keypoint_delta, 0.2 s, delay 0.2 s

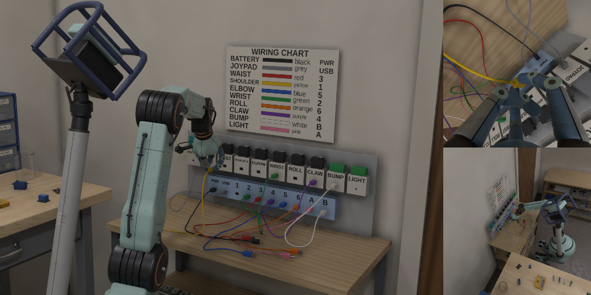R -31 463 1737, 14 88 46, 27 -48 83, 20, tips 0 28 101, 13 2 142, -13 2 142. Base. Camera 652, 0 22 98, 100 -1 0

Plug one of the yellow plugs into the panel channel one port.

R528586530530487516529499486t500500500i482499491m517499491 B500500500
